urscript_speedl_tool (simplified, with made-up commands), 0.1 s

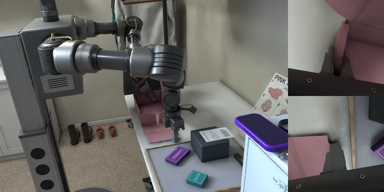R 85 656 978, 5 100 3, 29 2 -96, 0. L 4 638 1367, 52 85 10, 18 0 -98, 9. Base. Camera 1491, -3 41 91, 100 8 0

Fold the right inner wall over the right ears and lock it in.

right: speedl(in_tool([-0.004, 0.002, -0.023, -0.01, 0.72, -0.06]), a=5)
right: rq_move(255)
left: speedl(in_tool([-0.005, 0.003, 0.003, -0.01, -0.02, -0.04]), a=5)
left: rq_move(255)
set_base([0.000, 0.000, 0.01])
